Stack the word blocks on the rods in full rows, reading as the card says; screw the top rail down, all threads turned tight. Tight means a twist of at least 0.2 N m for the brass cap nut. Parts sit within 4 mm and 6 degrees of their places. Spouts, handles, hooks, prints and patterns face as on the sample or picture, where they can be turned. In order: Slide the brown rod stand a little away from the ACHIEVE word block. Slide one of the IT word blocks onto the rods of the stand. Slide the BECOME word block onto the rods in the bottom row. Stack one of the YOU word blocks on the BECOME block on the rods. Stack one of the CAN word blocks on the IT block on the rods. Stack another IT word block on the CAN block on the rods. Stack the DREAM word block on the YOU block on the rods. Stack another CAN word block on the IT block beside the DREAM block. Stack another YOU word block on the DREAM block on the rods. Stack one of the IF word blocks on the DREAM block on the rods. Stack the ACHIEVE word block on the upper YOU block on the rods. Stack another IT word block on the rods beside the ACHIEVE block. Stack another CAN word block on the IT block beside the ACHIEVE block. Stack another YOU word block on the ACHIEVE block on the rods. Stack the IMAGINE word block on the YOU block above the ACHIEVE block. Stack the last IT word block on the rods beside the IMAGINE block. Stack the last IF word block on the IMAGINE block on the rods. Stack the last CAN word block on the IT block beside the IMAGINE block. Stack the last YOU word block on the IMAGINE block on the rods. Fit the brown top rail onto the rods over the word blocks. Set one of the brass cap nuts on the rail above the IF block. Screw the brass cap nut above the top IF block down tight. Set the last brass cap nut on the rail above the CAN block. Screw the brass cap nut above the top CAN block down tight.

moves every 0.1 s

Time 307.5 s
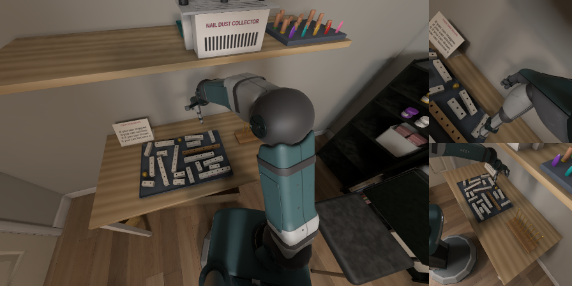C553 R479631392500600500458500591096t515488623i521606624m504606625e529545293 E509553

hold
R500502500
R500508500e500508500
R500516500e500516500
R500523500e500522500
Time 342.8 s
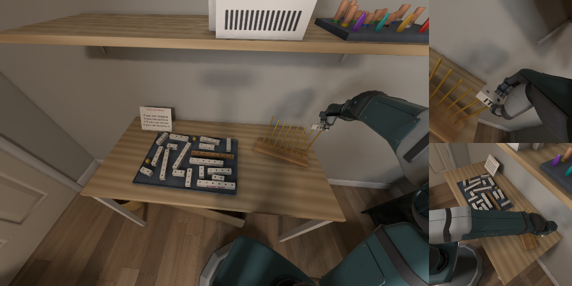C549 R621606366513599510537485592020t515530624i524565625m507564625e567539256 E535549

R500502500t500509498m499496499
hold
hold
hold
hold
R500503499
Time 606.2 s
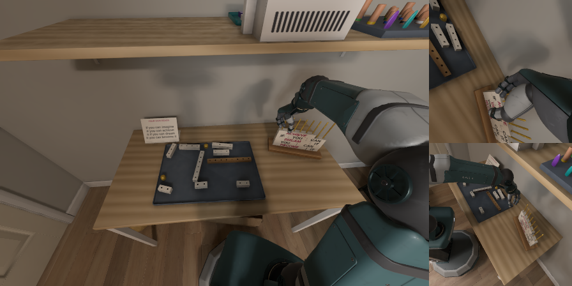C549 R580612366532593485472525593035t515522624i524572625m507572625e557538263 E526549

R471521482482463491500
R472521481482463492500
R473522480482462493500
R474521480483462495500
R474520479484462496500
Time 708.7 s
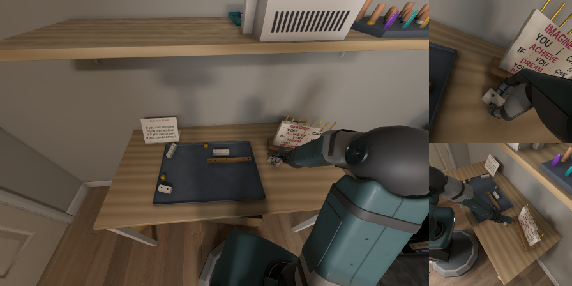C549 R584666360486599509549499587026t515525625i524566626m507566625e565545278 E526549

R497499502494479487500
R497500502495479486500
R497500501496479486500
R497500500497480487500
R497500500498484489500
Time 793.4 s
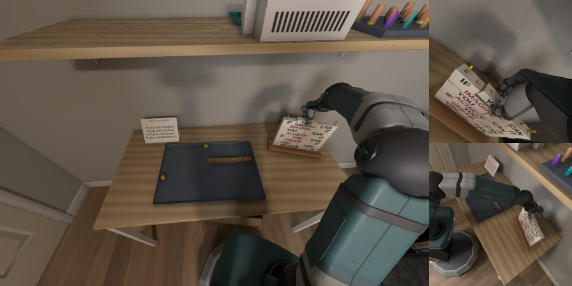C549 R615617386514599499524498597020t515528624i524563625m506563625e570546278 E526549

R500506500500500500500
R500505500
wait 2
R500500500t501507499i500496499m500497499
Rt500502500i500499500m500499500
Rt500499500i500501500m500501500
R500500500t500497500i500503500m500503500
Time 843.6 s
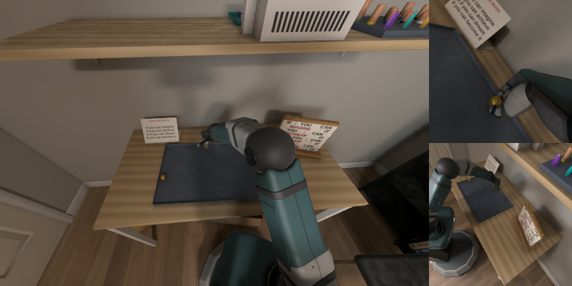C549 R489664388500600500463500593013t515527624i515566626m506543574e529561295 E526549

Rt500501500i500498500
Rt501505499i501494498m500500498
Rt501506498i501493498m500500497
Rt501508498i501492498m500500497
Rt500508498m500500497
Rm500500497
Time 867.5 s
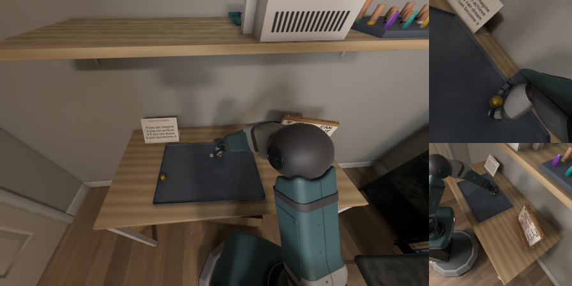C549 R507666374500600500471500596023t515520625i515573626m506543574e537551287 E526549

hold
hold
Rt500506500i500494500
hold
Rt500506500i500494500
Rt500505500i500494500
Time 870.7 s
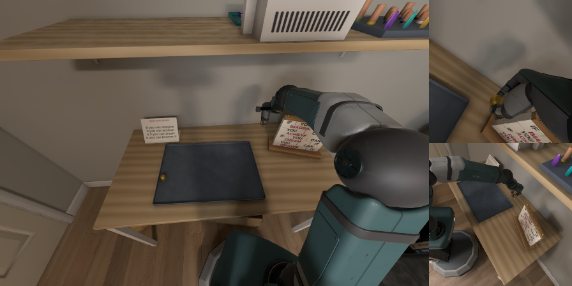C549 R562619387500600500510500600011t515529625i515564626m506545565e555541273 E526549

R545467506500508500500
R545467506500508500500
R544469505500507500500
R541474504500506499500
R535480503500506500500
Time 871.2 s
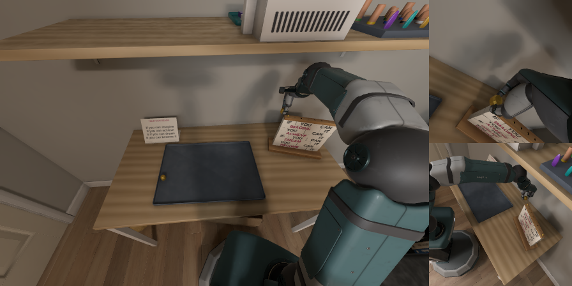C549 R586602390500600500524500597011t515529625i515564626m506545565e561543275 E526549

R529487502500505500500
R520497501500503500500
R512504500
R505506500
R502504500500500500500
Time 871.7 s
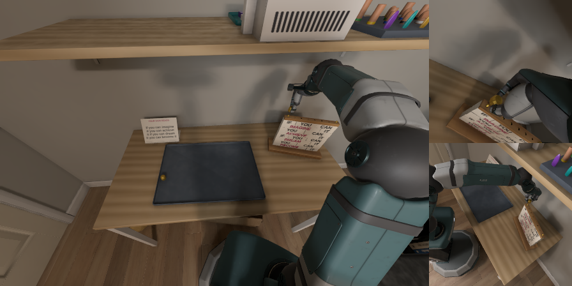C549 R593601390500600500528500596011t515529625i515564626m506545565e564544277 E526549

hold
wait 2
R500501500
R500503500
R500504500
R500505499
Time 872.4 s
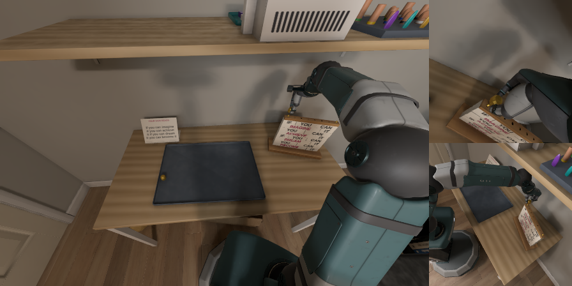C549 R593602390500600500528500596011t515529625i515564626m506545565e564544277 E526549

R500505499
R500505499
R500504500
R499504500
R499504500
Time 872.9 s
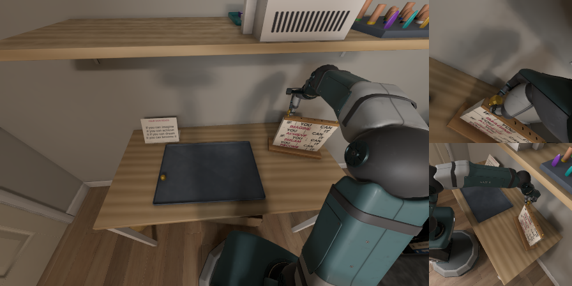C549 R593605390500600500528500596011t515529625i515564626m506545565e564544277 E526549

R500504499
R500504499
R500504500
R500504500
R500506500
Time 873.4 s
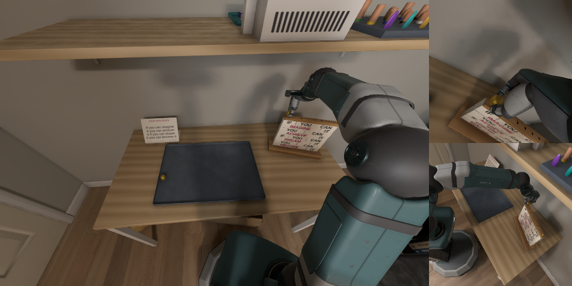C549 R593607390500600500528500596011t515529625i515564626m506545565e564544277 E526549

R500500500
hold
hold
hold
hold
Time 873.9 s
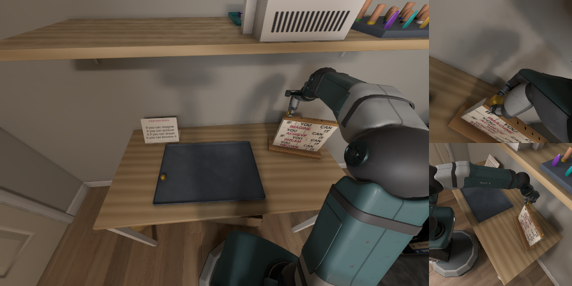C549 R593607390500600500528500596011t515529625i515564626m506545565e564544277 E526549

hold
R500494500
R501489500501500500500
R500487500
R500489499
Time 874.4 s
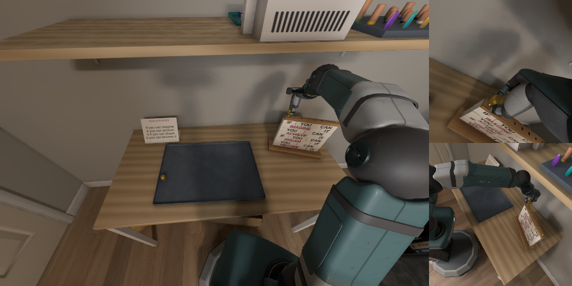C549 R593604390500600500528500596011t515529625i515564626m506545565e564544276 E526549

R500492500
R501494500
hold
hold
hold
R500501500
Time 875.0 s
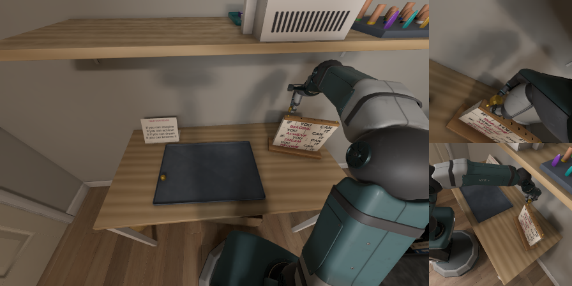C549 R593601390500600500528500596011t515529625i515564626m506545565e564544276 E526549

R500503500
R500505500
R501506500
R501505500
R501505501
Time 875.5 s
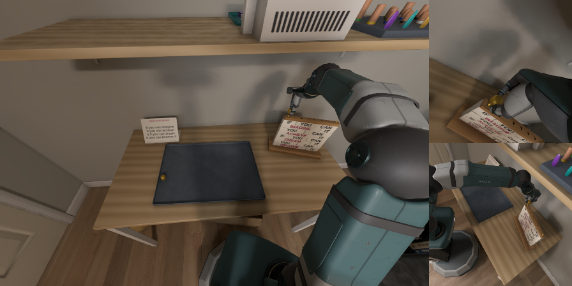C549 R593604390500600500528500596011t515529625i515564626m506545565e564544276 E526549

R500505501
R500506500
R500505500
R500497500
hold
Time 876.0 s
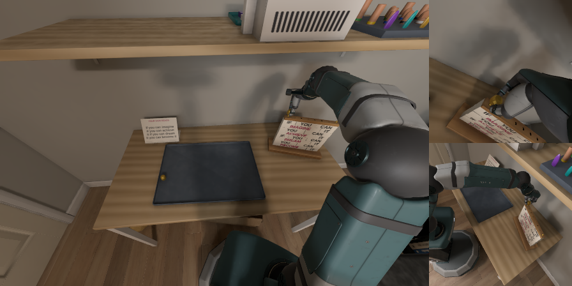C549 R593605391500600500528500596011t515529625i515564626m506545565e564544277 E526549

R500497500500500500500
hold
hold
R500499499
R500497499
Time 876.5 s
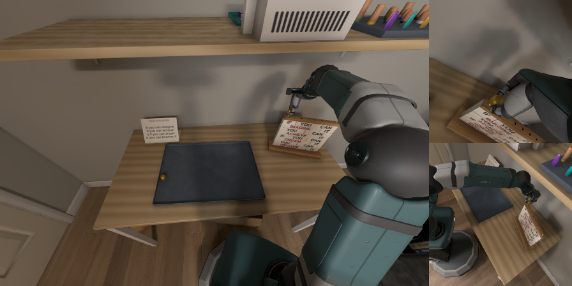C549 R593605390500600500528500596011t515529625i515564626m506545565e564544277 E526549

R500494499
R500492500
R500492500
R500494500
R500496499t500508498i502490497
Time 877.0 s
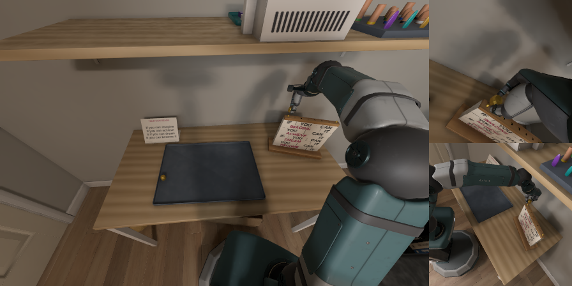C549 R593601390500600500528500596011t515529625i515564626m506545565e564544277 E526549

hold
hold
hold
hold
R500501500
R500502499
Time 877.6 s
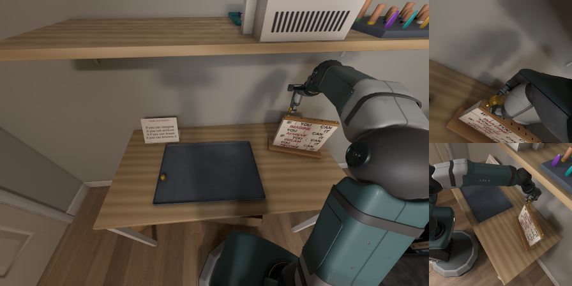C549 R593601390500600500528500596011t514528625i516563626m506545565e564544276 E526549

R500504499
R500505499
R500505500
R500505500
R500505500
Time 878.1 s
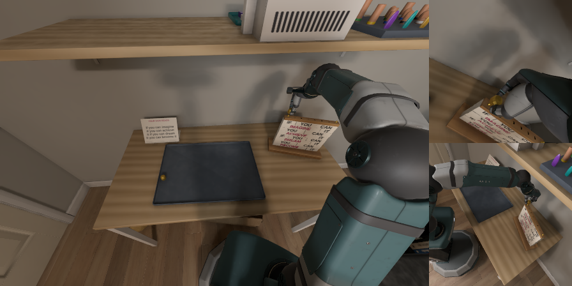C549 R593604390500600500528500596011t514528625i516563626m506545565e564544276 E526549

R499505500
R499505500
R500504500
R500504500
R500504500t501509498i500492498
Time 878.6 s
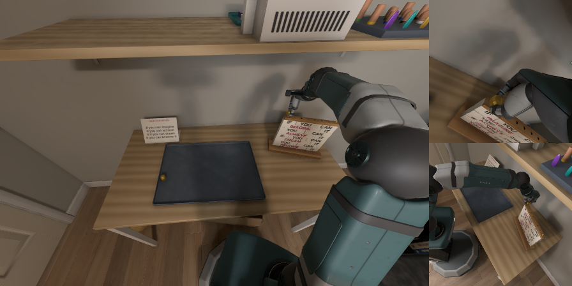C549 R593606390500600500528500596011t514528625i516563626m506545565e564544277 E526549

R500504500
R500500500
R500499500
hold
hold
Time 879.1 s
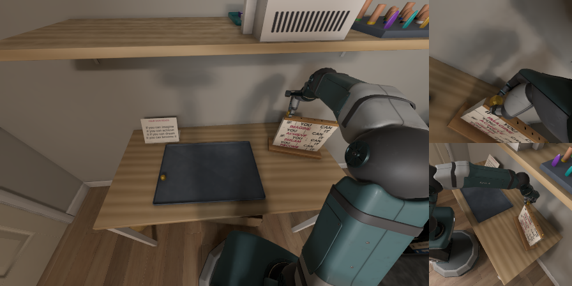C549 R593607390500600500528500596011t514528625i515564626m506545565e564544277 E526549

hold
hold
R501495500
R501490500499500500500
R500487500
R500489500
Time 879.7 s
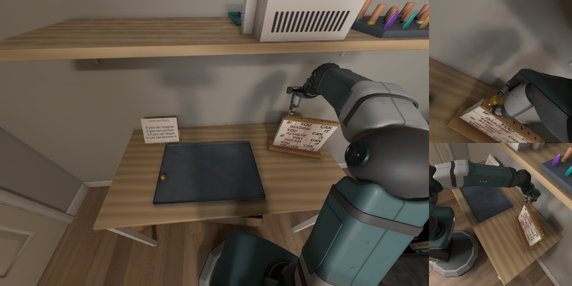C549 R593604390500600499528501596011t514528625i515564626m506545565e564544277 E526549

R500492501
R500495500
hold
hold
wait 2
R500502500
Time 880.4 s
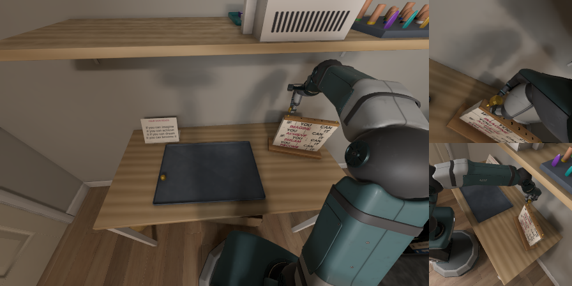C549 R593601390500600499528501596011t514528625i515564626m506545565e564544277 E526549

R500504500
R500505500
R500505500
R500505500
R500506500
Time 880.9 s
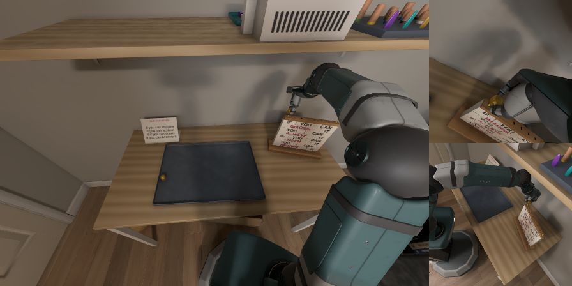C549 R593604390500600499528501596011t514528625i515564626m506545565e564544277 E526549

R500505500
R500499500
hold
hold
hold
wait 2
